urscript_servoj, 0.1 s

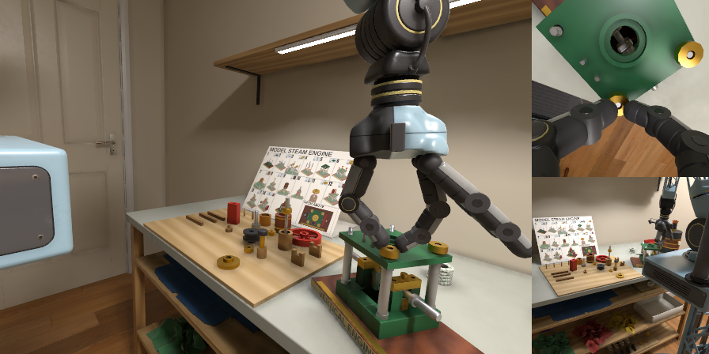R joints 7 25 -24 128 16 26 28, 508 -250 970, 4 -8 -100, 33 -94 9, 5, tips 0 -15 171, 30 126 155, 0 13 175, -30 126 156. Torso joints 548. Camera 132 -349 1096, 73 66 -15, 68 -74 5
servoj([0.1229, 0.4351, -0.4127, 2.2377, 0.2757, 0.4476, 0.4920])
rq_move(247)
set_thumb([0.000, -0.015, 0.171])
set_index([0.030, 0.126, 0.155])
set_middle([0.000, 0.013, 0.175])
set_ring([-0.030, 0.126, 0.156])
set_torso([0.548])

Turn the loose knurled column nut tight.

servoj([0.0264, 0.4712, -0.5114, 2.2238, 0.3273, 0.4785, 0.7432])
rq_move(251)
set_thumb([0.000, -0.028, 0.180])
set_middle([0.000, -0.001, 0.169])
